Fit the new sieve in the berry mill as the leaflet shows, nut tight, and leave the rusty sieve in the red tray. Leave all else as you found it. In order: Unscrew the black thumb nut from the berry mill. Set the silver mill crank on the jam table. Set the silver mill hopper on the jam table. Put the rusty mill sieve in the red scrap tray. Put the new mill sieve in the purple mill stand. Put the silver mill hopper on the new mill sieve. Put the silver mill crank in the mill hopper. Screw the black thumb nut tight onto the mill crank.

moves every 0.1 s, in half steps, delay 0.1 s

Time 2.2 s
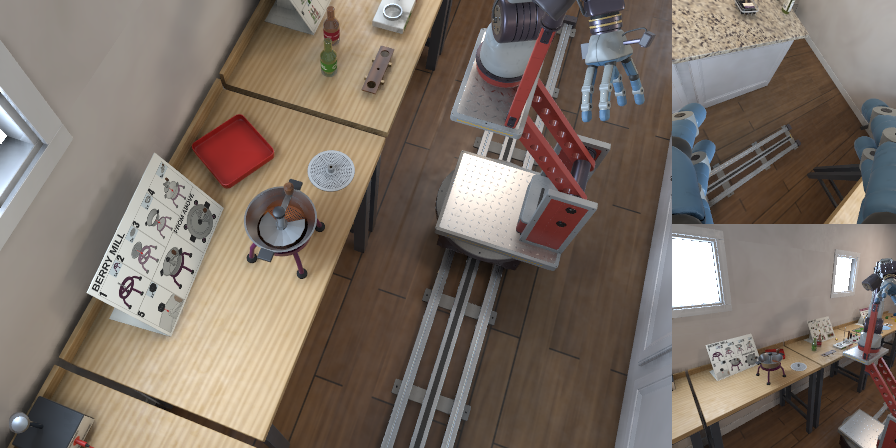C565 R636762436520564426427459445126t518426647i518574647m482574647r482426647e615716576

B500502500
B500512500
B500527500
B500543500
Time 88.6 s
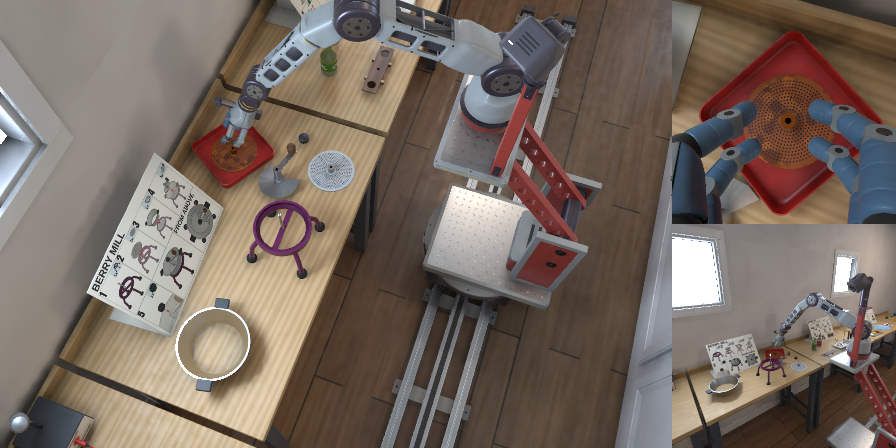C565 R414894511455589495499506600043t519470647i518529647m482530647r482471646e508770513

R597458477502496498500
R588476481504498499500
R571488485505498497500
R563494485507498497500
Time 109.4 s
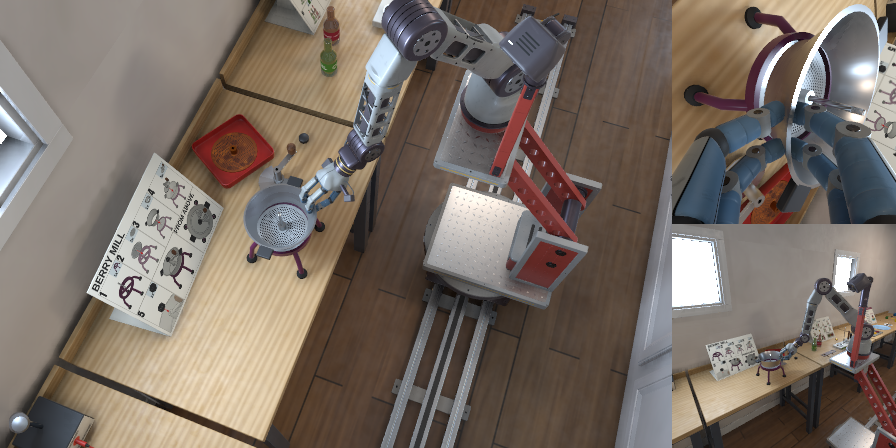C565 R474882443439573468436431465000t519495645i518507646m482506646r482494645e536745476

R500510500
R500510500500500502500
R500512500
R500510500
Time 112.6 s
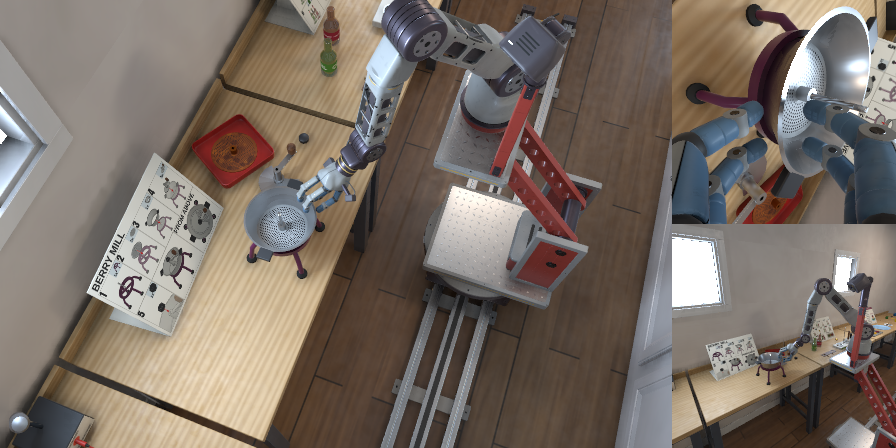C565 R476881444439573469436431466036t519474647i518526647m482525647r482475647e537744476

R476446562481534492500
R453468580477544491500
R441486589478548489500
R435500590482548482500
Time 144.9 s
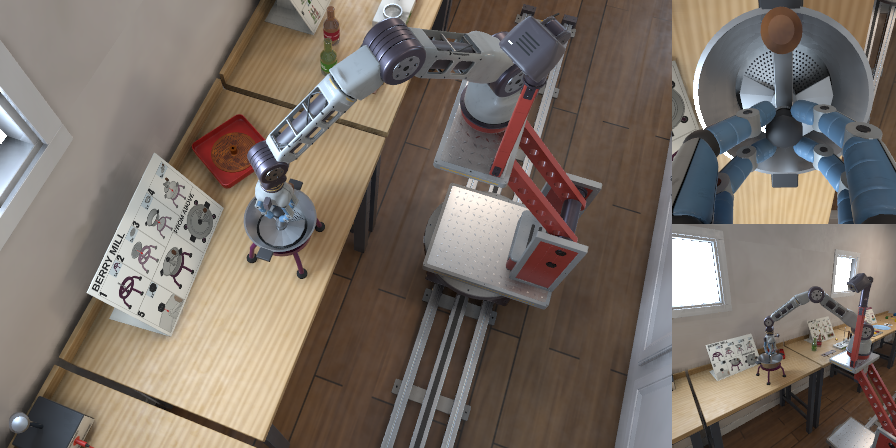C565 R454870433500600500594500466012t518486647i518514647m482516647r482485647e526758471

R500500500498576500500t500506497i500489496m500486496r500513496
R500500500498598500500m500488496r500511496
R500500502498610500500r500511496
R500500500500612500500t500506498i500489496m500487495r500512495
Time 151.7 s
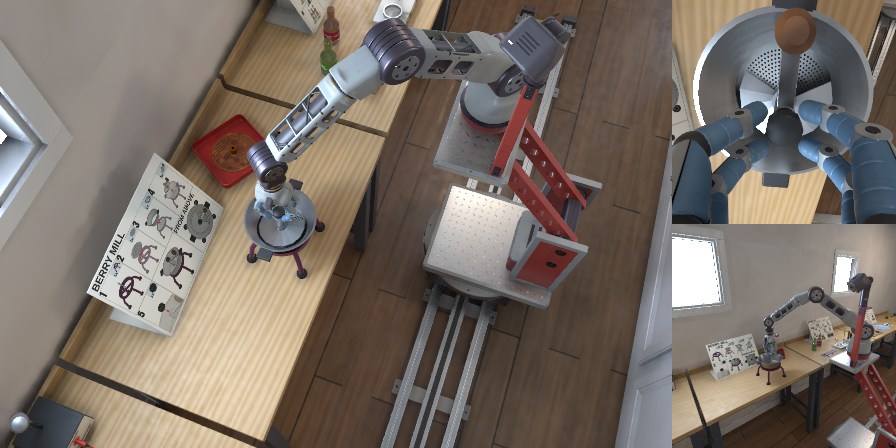C565 R454870433500600500598500480025t518479647i518520647m482521647r482479647e526758471

R500500500500504500500t500503500i500496500m500496500r500504500
R500500500500508500500t500505500i500494500m500495500r500505500
R500500500500510500500t500505500m500495500r500505500
R500500500500510500500t500505500i500494500m500495500r500505500
R500500500500514500500t500505500i500494500m500494500r500505500
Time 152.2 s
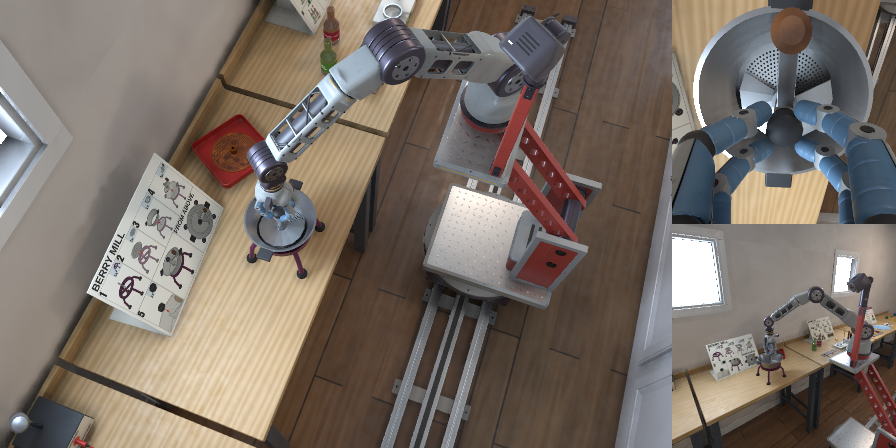C565 R454870433500600500597500476016t518484647i518516647m482517647r482483647e526758471

R500500500500520500500t500505500i500499500m500499500r500501500
R500500500500536500500t500502499i500496498m500496498r500504498
R500502500500554500500t500504498i500491496m500491496r500509497
R500502500500578500500t500506497i500489495m500488495r500511496
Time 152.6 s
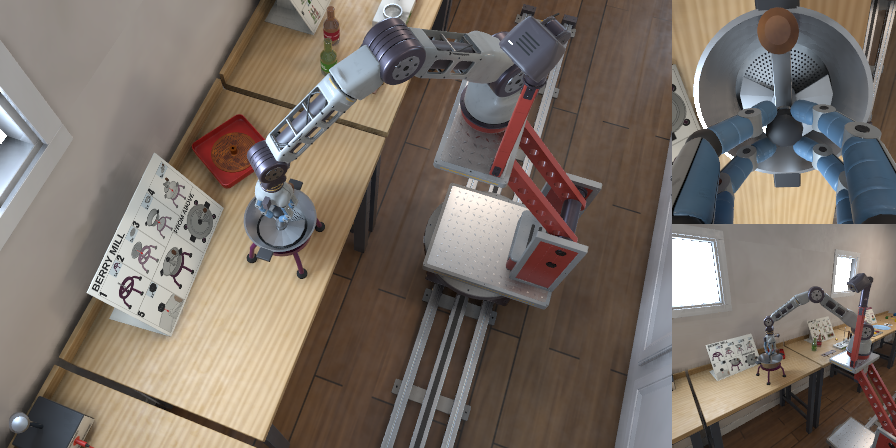C565 R454870433500600500592500461011t519487647i518514647m482516647r482485647e526758471

R500500500498598500500i500490496r500510496
R500500500498610500500
R500500500498612500500
R500500500500612500500t500506498i500489496m500488496r500511496
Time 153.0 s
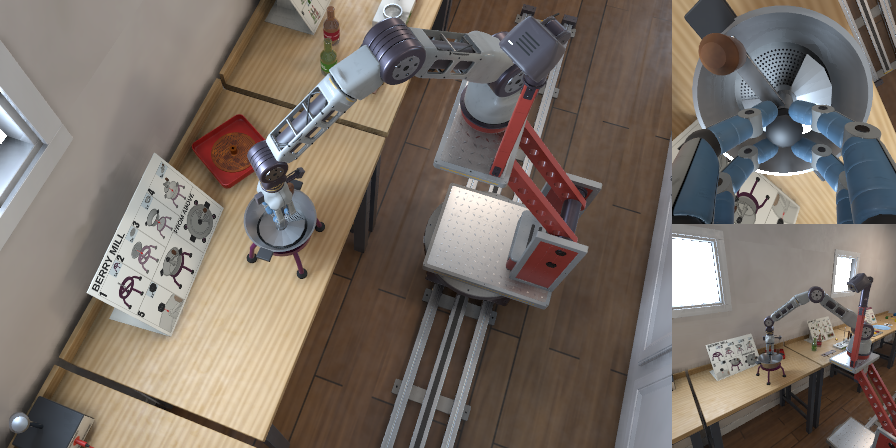C565 R454870433500600500552500415009t519488646i518512646m482514646r482487646e526758471

R500500500500612500500t500507497i500488495m500487495r500512495
R500500500500612500500i500487495m500486495
R500500502498612500500m500487495r500513495
R500500502498612500500
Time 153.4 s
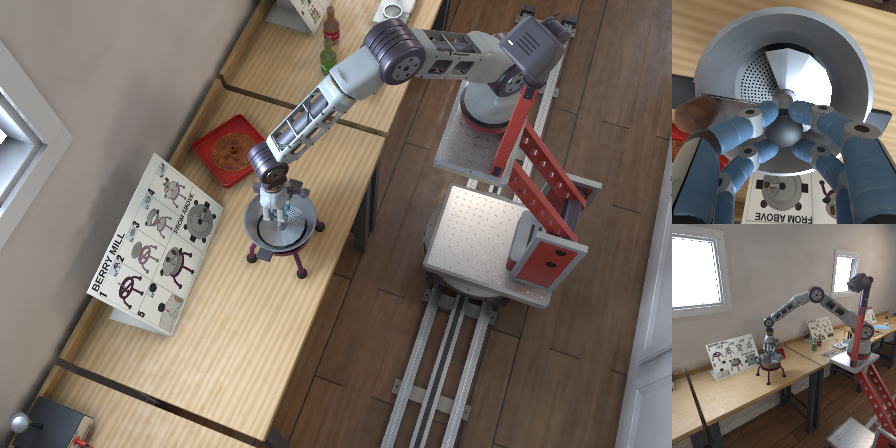C565 R454870432500600500478500402008t519488646i518512646m482514646r482487646e526758470

R500500502498612500500
R500500502498612500500
R500500502498612500500
R500500502498614498500
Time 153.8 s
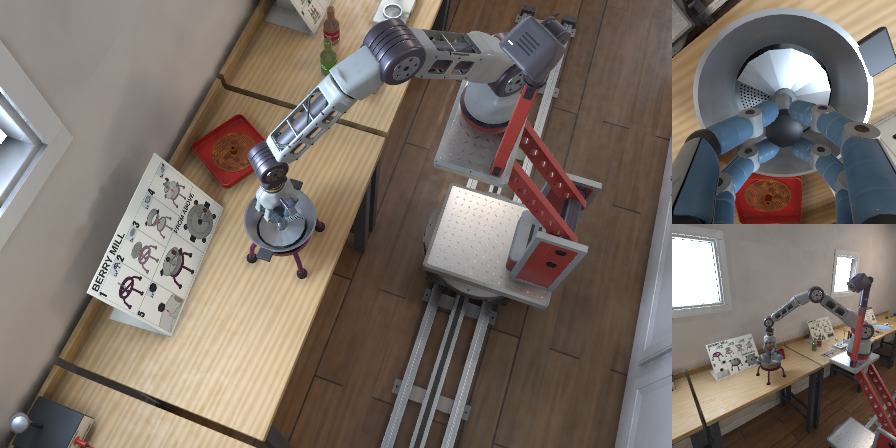C565 R454871432500600500416500445008t519488646i518512646m482514646r482487646e526758471

R500500502500614498500
R500500502500612500500
R500500502500612500500
R500500502498612500500
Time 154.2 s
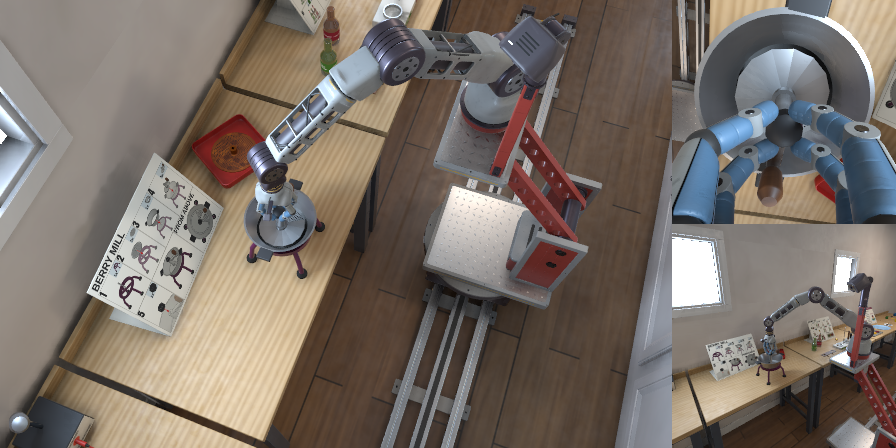C565 R454871432500600500402500520008t519488646i518512646m482513646r482487646e526758470

R500500502498612500500
R502500502500612500500
R502500502500612500500
R502500500498612500500
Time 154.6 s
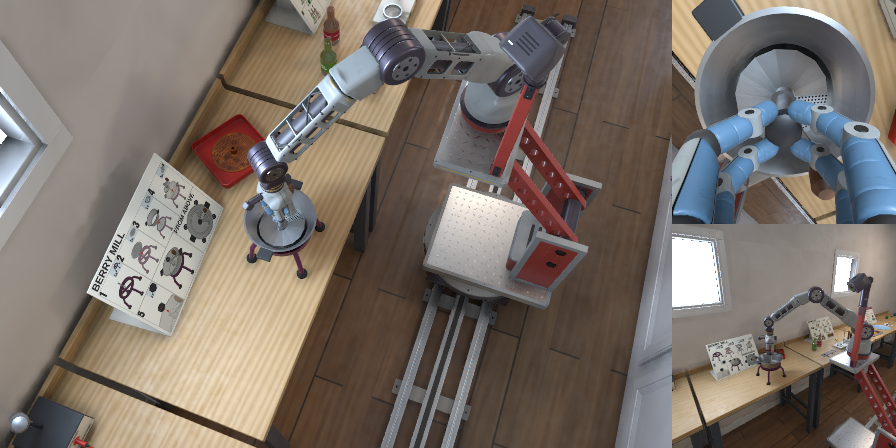C565 R454871432500600500444500583008t519488646i518511646m482513646r482487646e526758471

R502500500498612500500
R502500500500614500500
R500500500500612500500
R500500500498612500500
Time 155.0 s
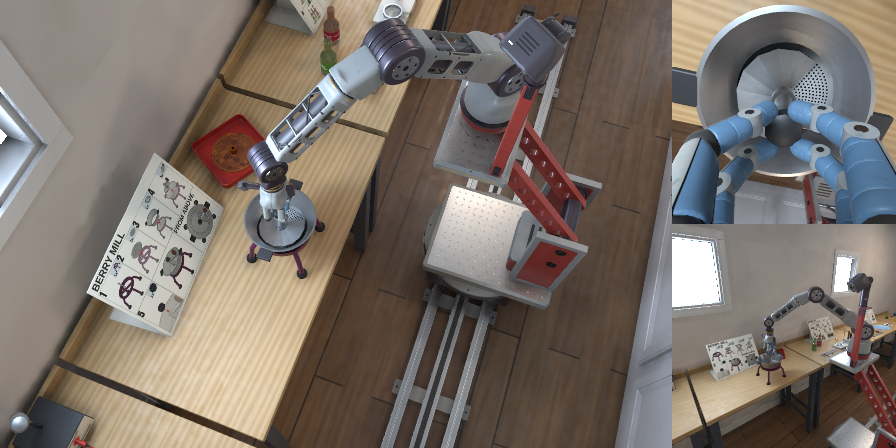C565 R454871433500600500518500598008t519488646i518511646m482513646r482487646e526758471

R500500500498606500500
R500500500500570500500
hold
R500500500500506500500
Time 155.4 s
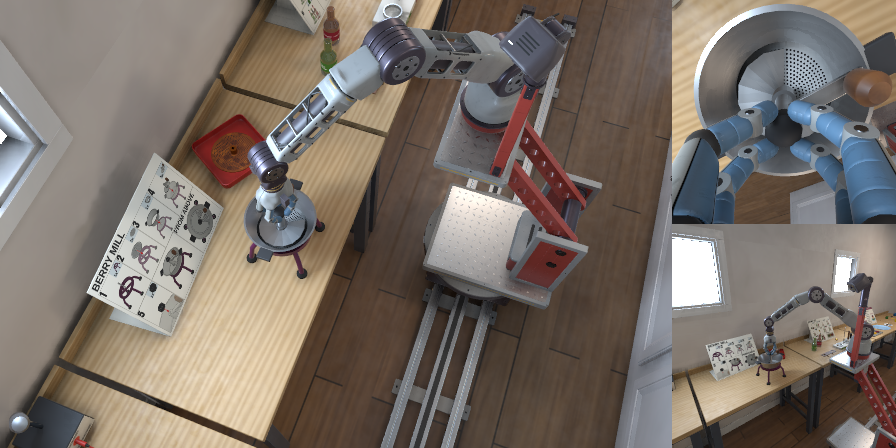C565 R454871433500600500575500566008t519488646i518511646m482513646r482487646e526758471

hold
R500500500500500500500
R500500500500496500500t499504499i500494498m500494498r500507498
R500500500500494500500t500500499i500499500m500499500r500501500
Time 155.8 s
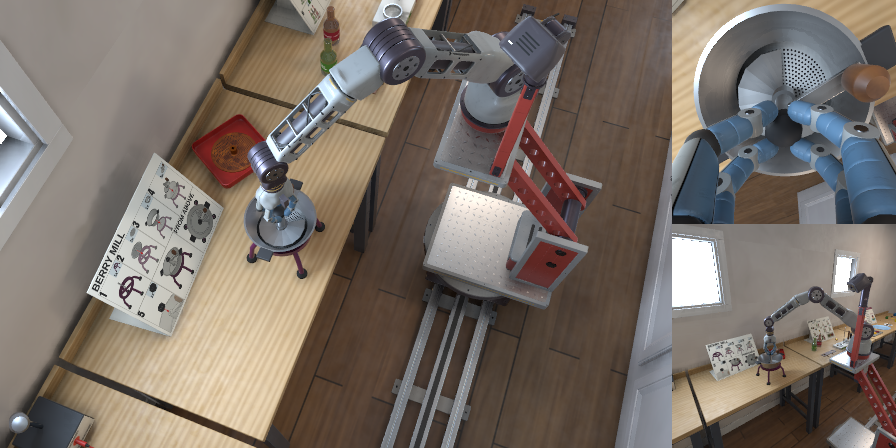C565 R454871433500600500577500564008t519488646i518511646m482513646r482487646e526758471

R500500500500492500500t500499500i500501500m500501500r500499500
R500500500500490500500
R500500500500488500500t500499500i500500499m500501499r500500499
R500500500500484500500t500499500i500501500m500501500r500500499
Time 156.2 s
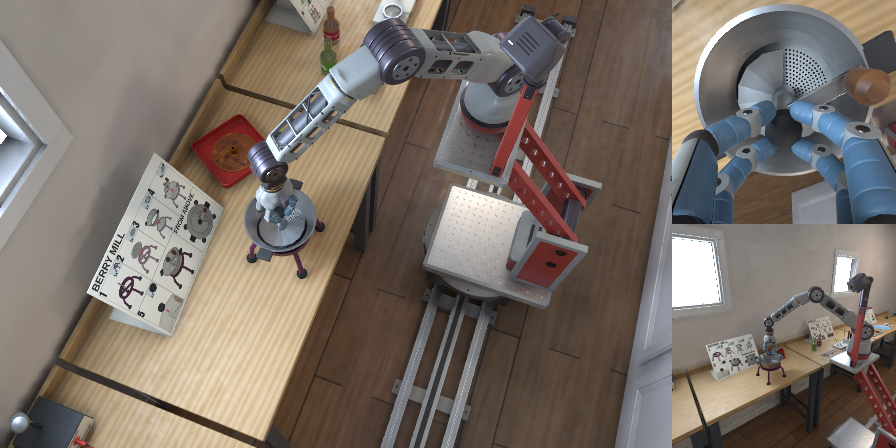C565 R454871433500600500573500568011t519486646i518513647m482514647r482484647e526758471

R500500500500472500500t500495500i500505500m500505500r500496500
R500500500502456500500t499493500i500508500m500507500r500494500
R500500500502434500500t499493500i500508499m500507500r500495500
R500500500500410500500t499497500i500504500m500503500r500498500
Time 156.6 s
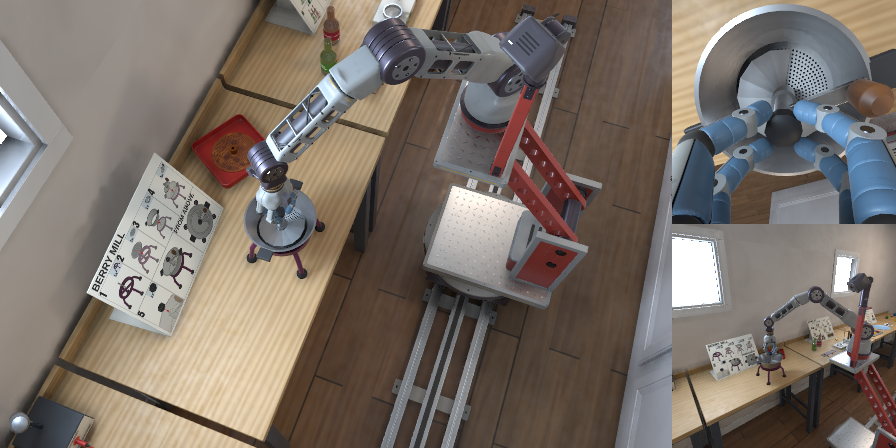C565 R454871433500600500559500581020t519482646i518518647m482518646r482481647e526758471

R500500500500396500500i500501500
R500500500500390500500t500501500i500499500m500499500
R500500500502388500500i500499500
R500500502502388500500
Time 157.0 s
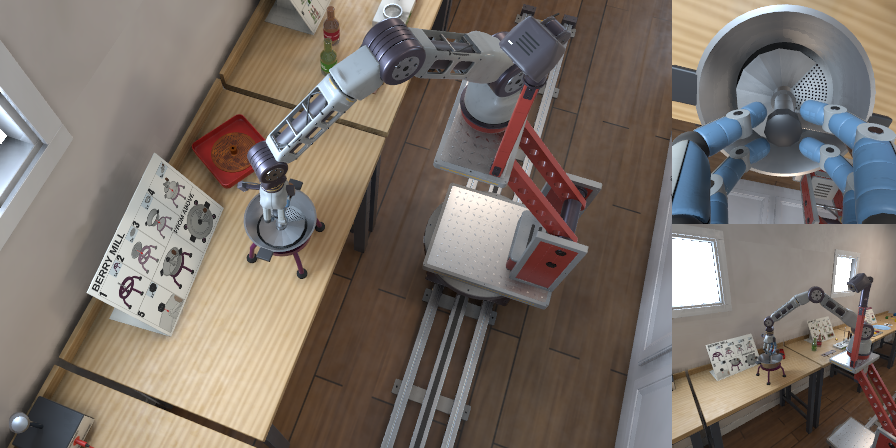C565 R454871432500600500496500600027t518479646i518522646m482521646r482479646e526758471

R500500500500388500500
R500500500500388500500
R500500500500388500500
R500500500500388502500
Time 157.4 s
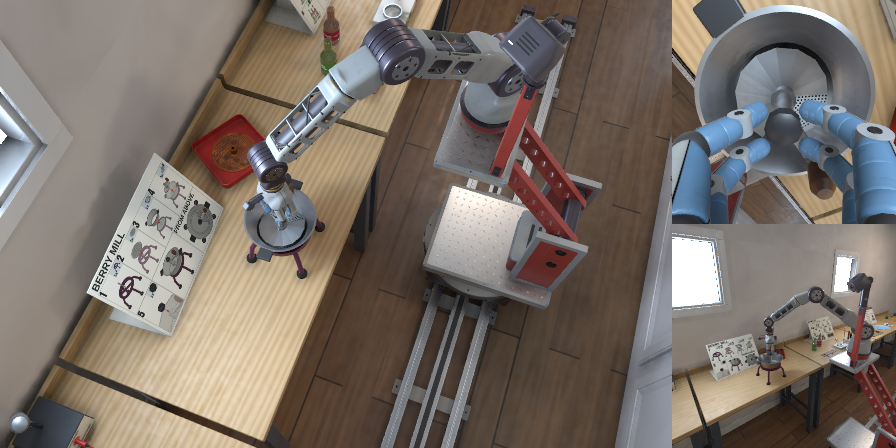C565 R454870433500600500428500569026t518479646i518521646m482521646r482479646e526758471

R500500500500388500500
R500500500502388500500
R500500500502388500500
R500500500500388500500
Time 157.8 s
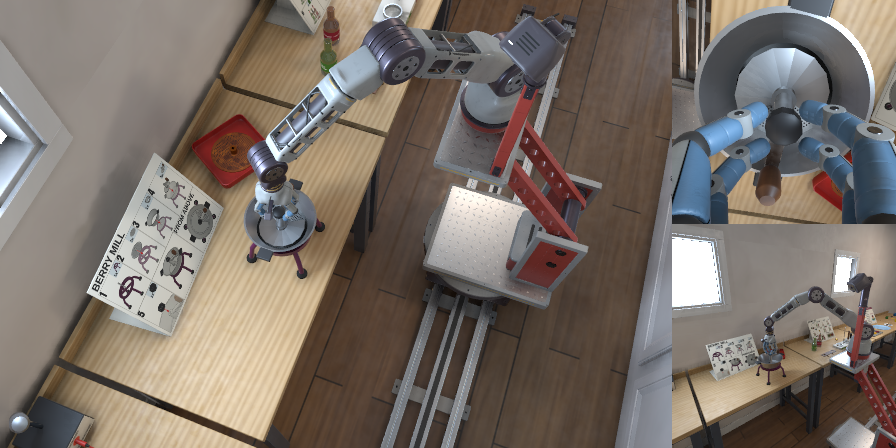C565 R454871433500600500400500499026t518479646i518521646m482521646r482479646e526758471

R500500500500388500500
R500500500502388500500
R500500500502388502500
R500500500500388500500
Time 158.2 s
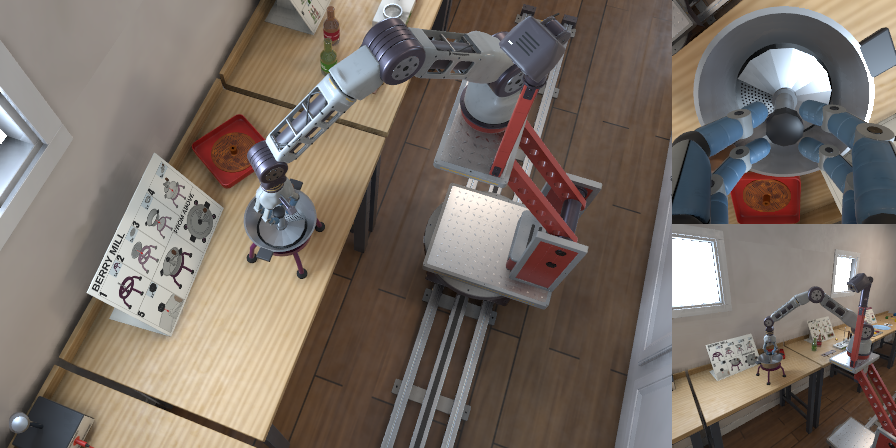C565 R454871433500600500429500429026t518479646i518521646m482521646r482479646e526758471

R500500500500388500500
R500500500502388500500
R500500500502388500500
R500500500502388500500
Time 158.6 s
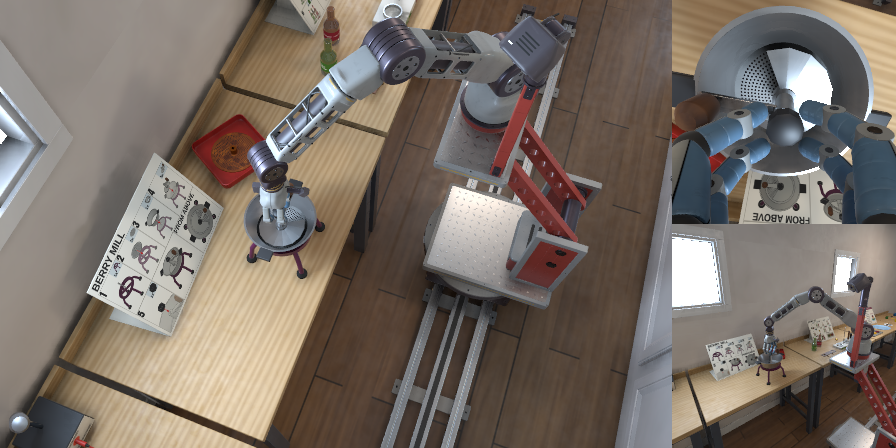C565 R454871433500600500499500400026t518479646i518521646m482521646r482479646e526758471

R500500500500388500500
R500500500500388500500
R500500500502388500500
R500500500502388500500
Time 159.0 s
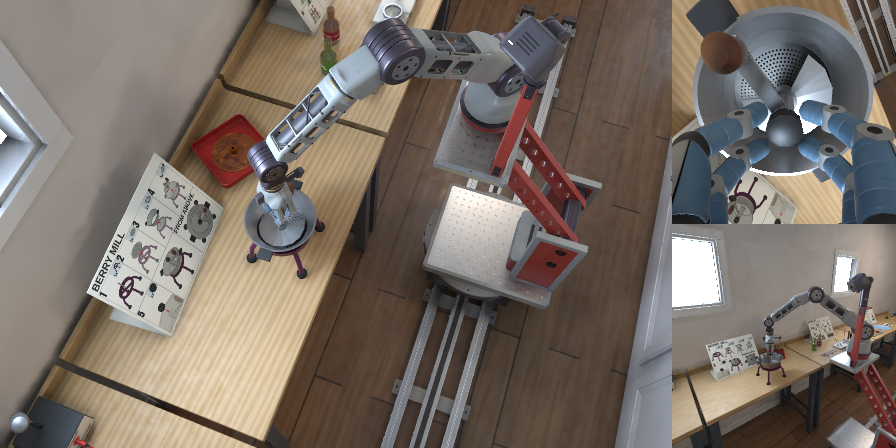C565 R454870433500600500569500428026t518479646i518521646m482521646r482479646e526758471

R500500498500410500500
R500500500500452500500
hold
hold
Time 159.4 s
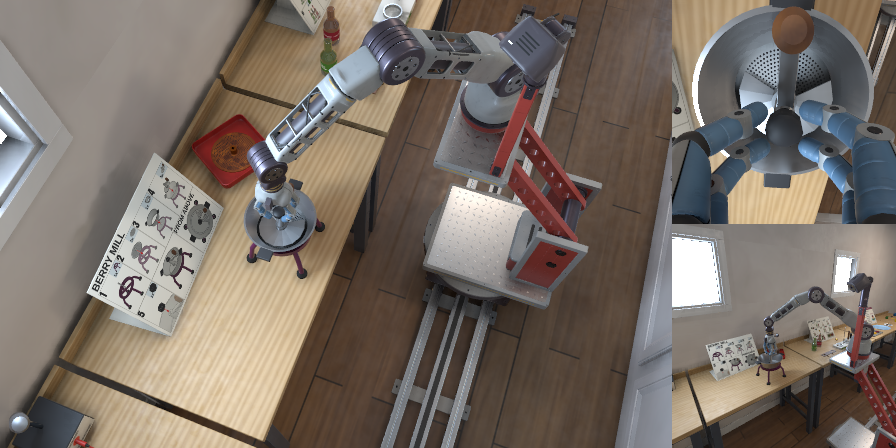C565 R454871433500600500598500479026t518479646i518521646m482521646r482479646e526758471

hold
R500500500500504500500t500502500i500497500m500497500r500503500
R500500500500508500500t500504500i500496500m500496500r500505500
R500500500500510500500i500496500m500496500
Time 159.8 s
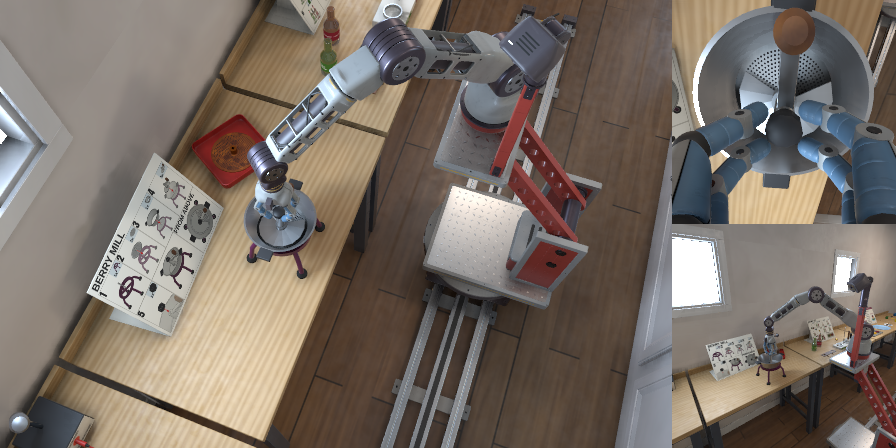C565 R454870433500600500598500478023t518480646i518520646m482519646r482480647e526758471

R500500500500510500500t500504500i500496500m500496500r500505500
R500500500500514500500t500504500i500496500m500496500r500505500
R500500500500520500500i500496500m500496500r500501500
R500502500500536500500t500504500i500496500m500501500
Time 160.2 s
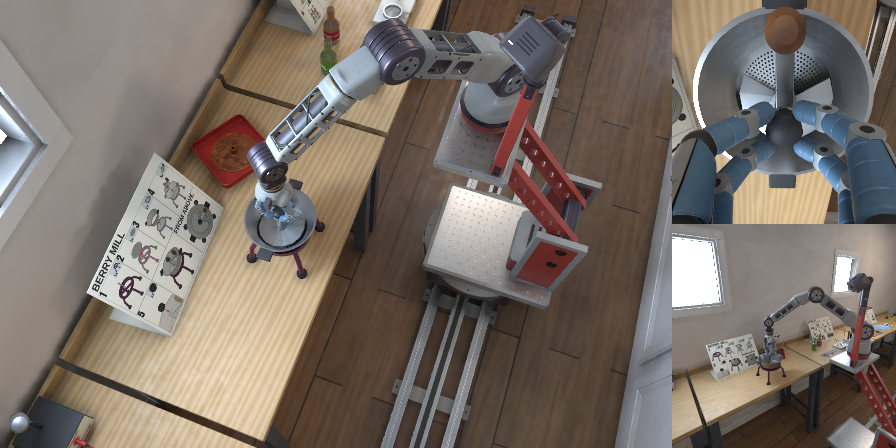C565 R454870433500600500595500470014t518485646i518515646m482516647r482485647e526758471

R500502500498554500500t500501499i500498499m500497498r500504498
R500502500498578500500t500504498i500494497m500491497r500510497
R500500500500598500500t500505497i500492496m500489496r500511496
R500500500500608500500t500505498i500493497r500509497
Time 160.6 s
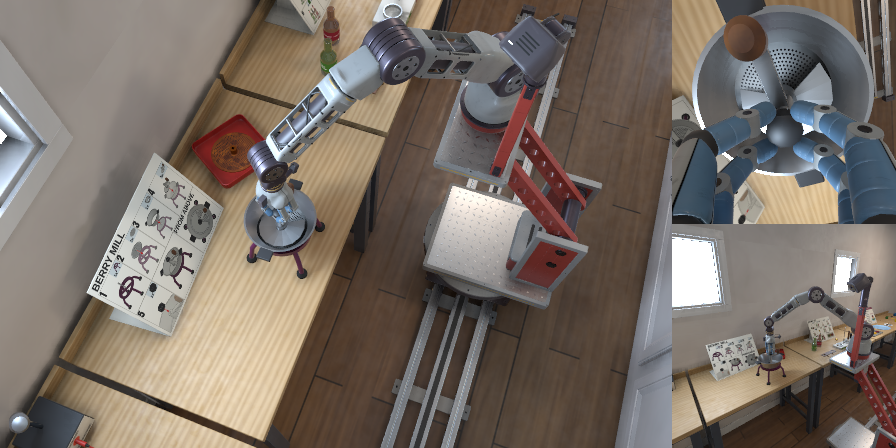C565 R454871433500600500574500433011t518486646i518513646m482515646r482486646e526758471

R500500500498612500500t500505498i500492497m500489496r500510496
R500500500498612500500t500506498i500491497m500488496r500511496
R500500500498612500500t500507498i500489496m500487495r500512495
R500500500500612500500
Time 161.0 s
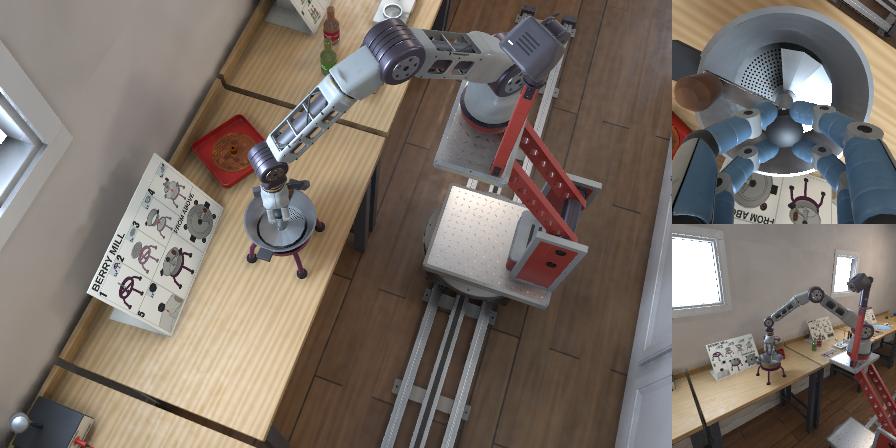C565 R454871432500600500507500400009t519487645i518513645m482514646r482487646e526758471

R500498502500612500500
R500500500498612498500
R500500502498612500500
R500500502498612500500
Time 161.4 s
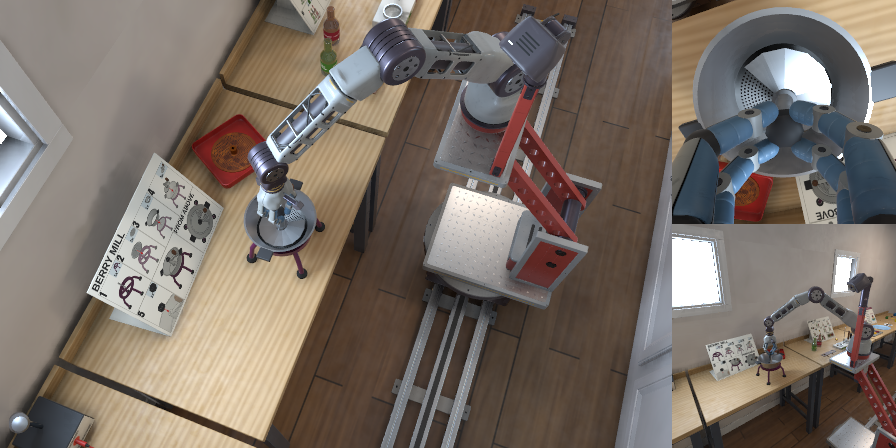C565 R454871432500600500435500424009t519488646i518513646m482514646r482487646e526758470

R500500502500612500500
R500500502498614500500
R500500502498612500500
R500500502498612500500
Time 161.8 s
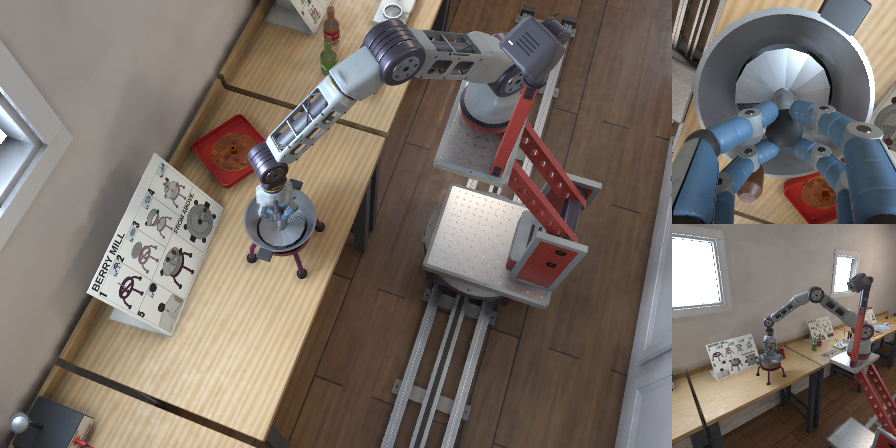C565 R454871432500600500400500491009t519488646i518513646m482514646r482487646e526758470

R500500502500612498500
R500500502500612500500
R500500502500612500500
R502500502498612500500
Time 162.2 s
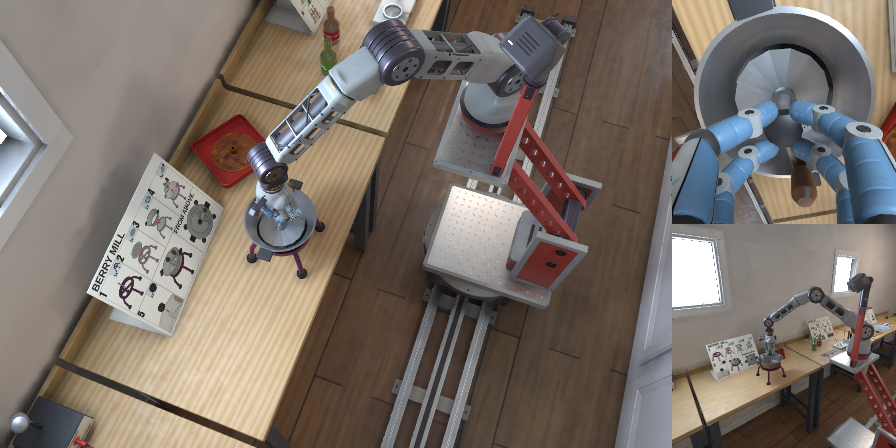C565 R454871432500600500422500563009t519488646i518512646m482513646r482487646e526758470

R500500502498612500500
R502500502500612500500
R502500500500612500500
R500500500500614500500
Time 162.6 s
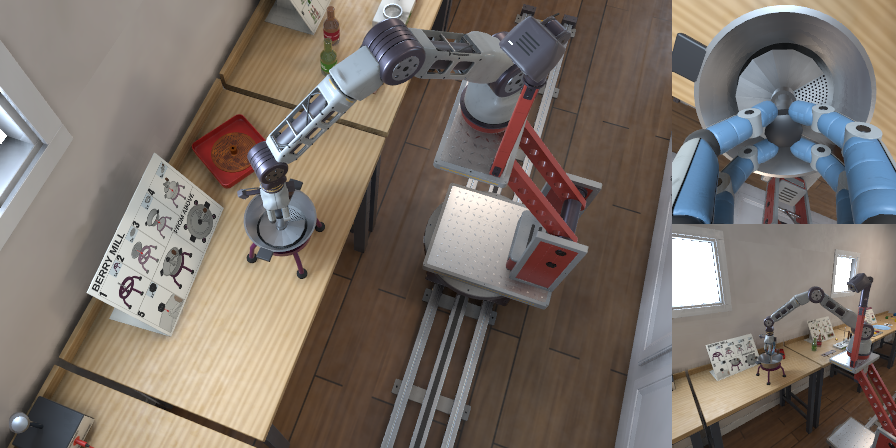C565 R454871432500600500488500599009t519488646i518512646m482513646r482487646e526758471

R500500500498614500500
R500500502498612500500
R500500502498604500500
R500500500500568498500
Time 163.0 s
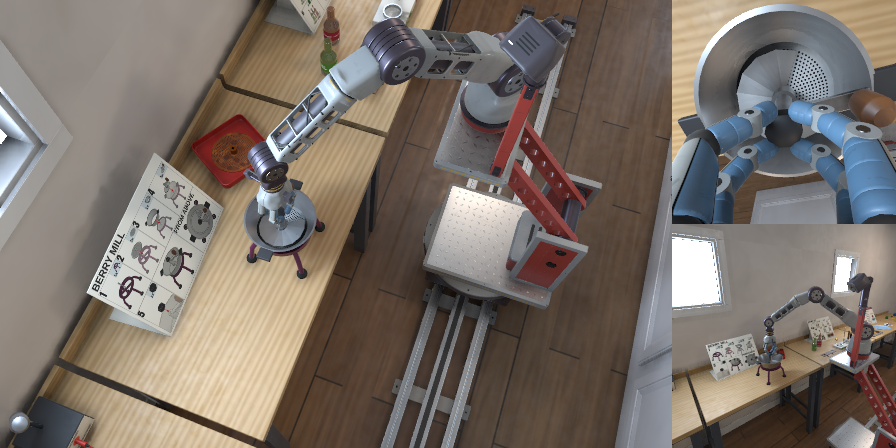C565 R454871433500600500561501579008t519488646i518512646m482513646r482487646e526758471

R500500500500530500500t499506497i501493497m501491497r501510497
Rt499505498i501494498m501493498r501508498
R500500500500500500500t499504498i501494498m501493498r501508498
R500500500i501494498m501493497r501509497
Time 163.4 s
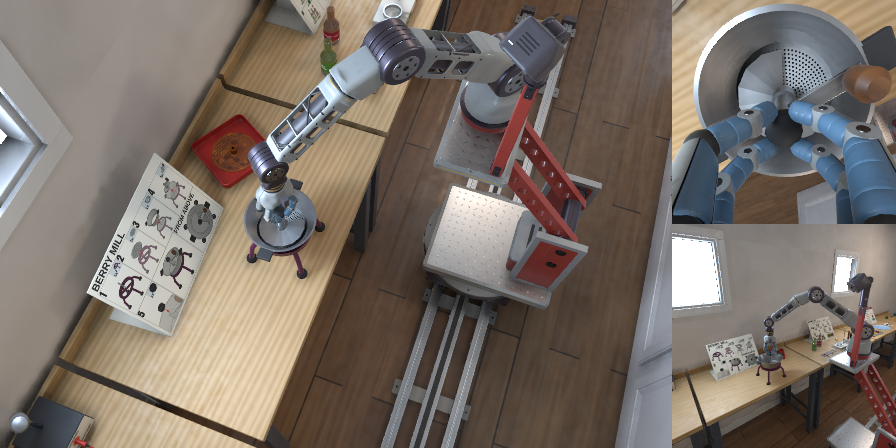C565 R454871433499600500576501564009t518487646i518512646m482514646r482486646e526758471

Ri501494498m501492497r501509497
R500500500500498500500t500502499i500497499m500496499r500504499
R500500500500494500500t500501500i500499500m500500501r500501500
R500500500500492500500t500499500i500501500m500501500r500499500
R500500500500490500500
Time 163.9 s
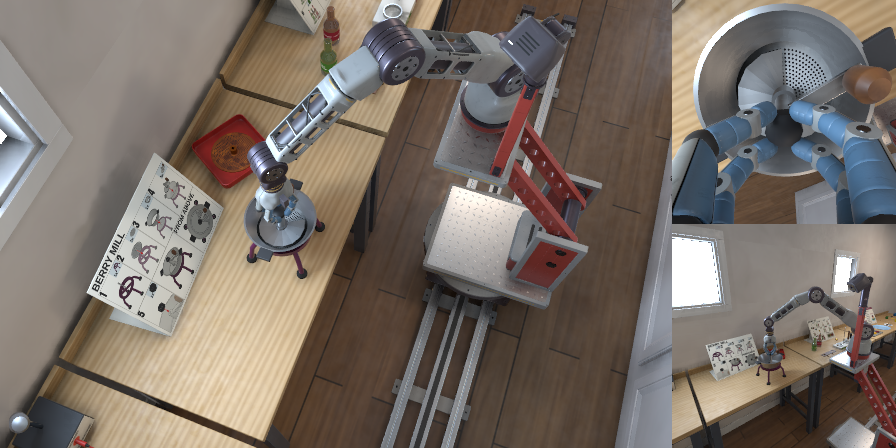C565 R454871432500600500575500566010t519487646i518513646m482515647r482486647e526758471

R500502500500488500500t500499500i500501500m500501500r500499500
R500500500500484500500t500499500i500501500m500502500
R500500500502472500500t500495500i500505500m500506500r500495500
R500500500502456500500t500493500i500507500m500506500r500494499
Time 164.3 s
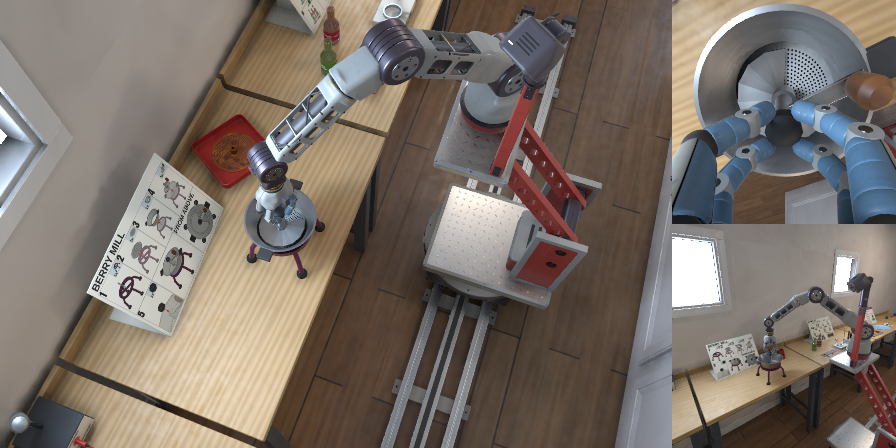C565 R454871433500600500570500572013t519486646i518515646m482516647r482484647e526758471

R502502500500432500500
R500500500500408500500t500498501i500503500m500501500r500498500
R500500500500392502500
R500500500502384502500r500501500
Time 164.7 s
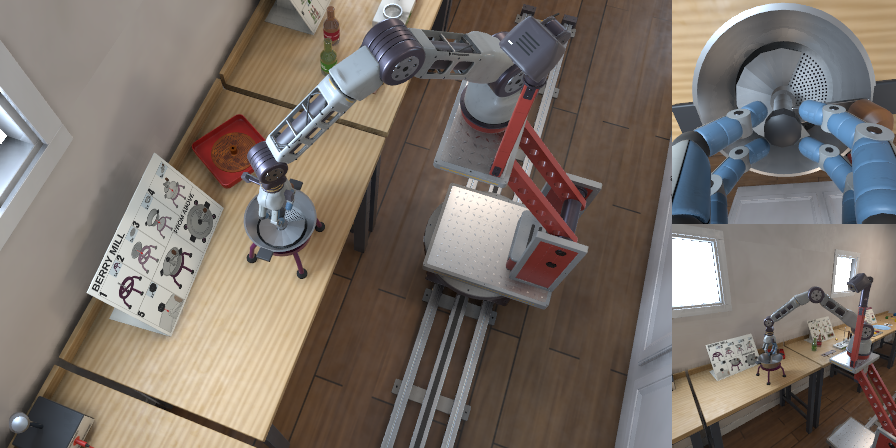C565 R454871433500600500532500595026t519479646i518521646m482521647r482479646e526758471

R500500500502382500500r500501500
R500498500502382500500
R500500500500384500500
R500500500500384500500
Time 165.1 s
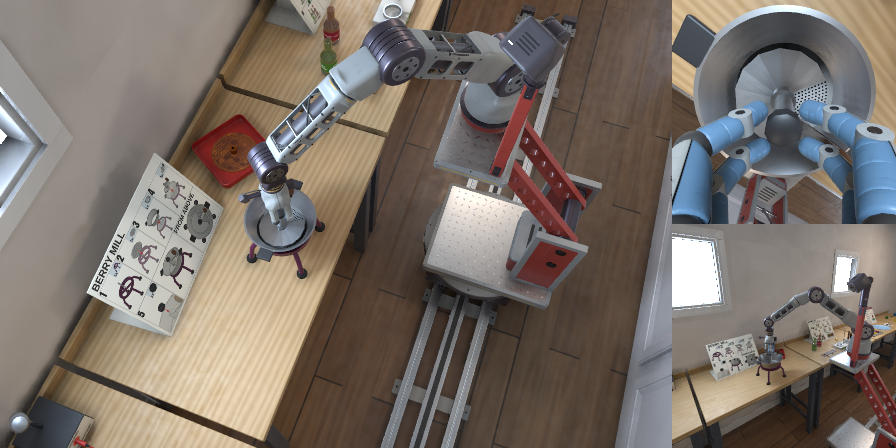C565 R454871432500600500454500589026t519480647i518521646m482521647r482479647e526758470

R500500500502382500500
R500498500502382500500
R500500500500382500500
R500500500500384500500
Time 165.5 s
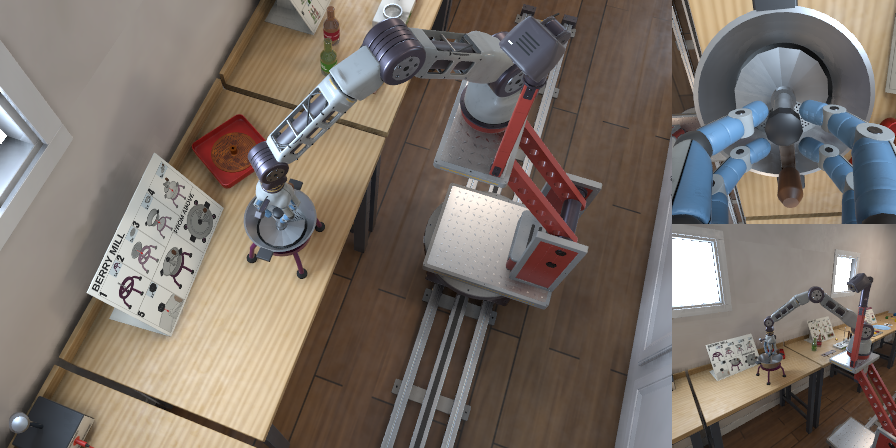C565 R454871433500600500404499528026t519480647i518521646m482521647r482479647e526758471

R500500500502384500500
R500498500502384500500
R500500500502382500500
R500500500500382500500
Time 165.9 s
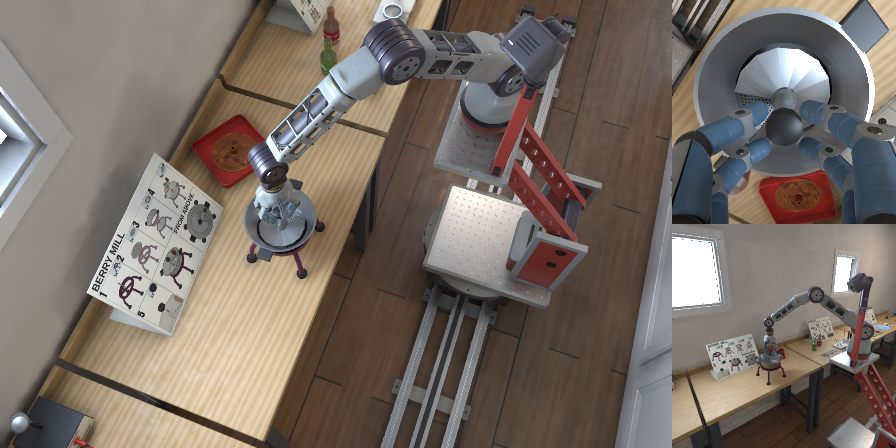C565 R454871432500600500413500451026t519480647i518521646m482521647r482479647e526758470

R500500500500382500500
R500500500502384500500
R500500500502384500500
R500500500502382500500
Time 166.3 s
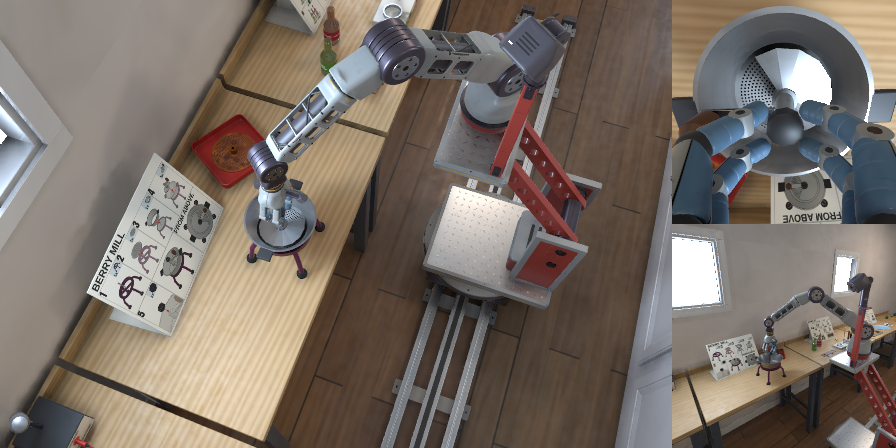C565 R454871433500600500476500403026t519480647i518521646m482521647r482479647e526758471

R500500502500382500500
R500500500500382500500
R500500500502384500500
R500500500502384500500
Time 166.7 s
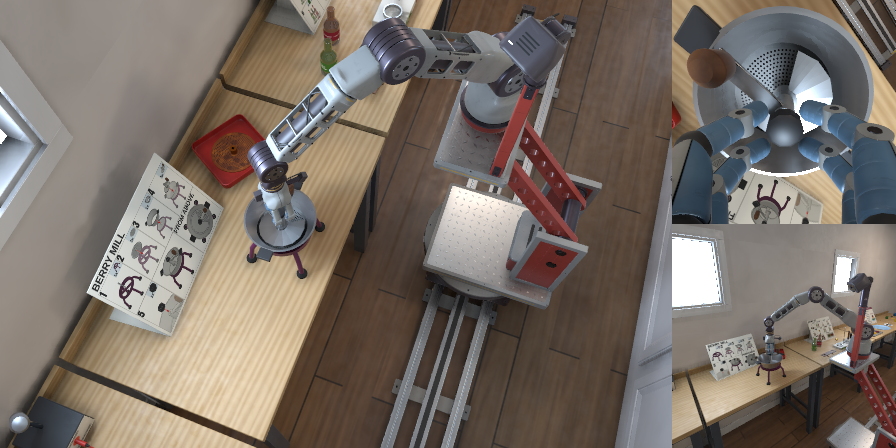C565 R454871433500600500554500416026t519480647i518521646m482521647r482479647e526758471

R500500498502382500500
R500500500500382500500
R500500500500406500500
R500500500500450500500
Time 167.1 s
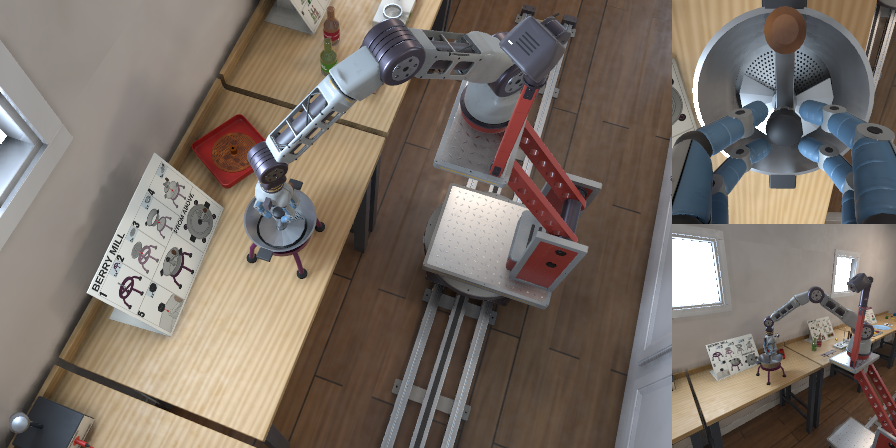C565 R454871432500600500598500481026t519480647i518521646m482521647r482479647e526758471

hold
R500500500
hold
Rt500503500i500499500m500498500r500502500
R500500500500504500500t500506500i500496500m500495500r500505500
